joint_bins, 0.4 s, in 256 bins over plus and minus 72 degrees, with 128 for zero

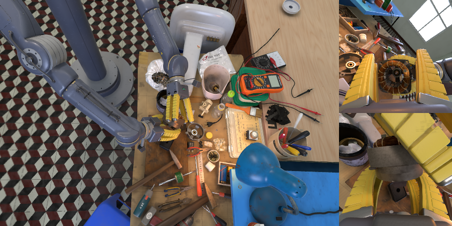R joints 50 11 -45 23 115 -57 -95, 781 -134 94, 37 67 -64, 93 -24 28, 56. L joints 42 -9 -26 25 -64 31 -77, 804 -117 167, 69 -70 -18, -36 -55 75, 96. Camera 894 -395 952, -17 33 -93, 78 62 7

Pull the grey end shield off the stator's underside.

128 128 128 128 128 128 128 110 125 127 132 130 130 129 121 223
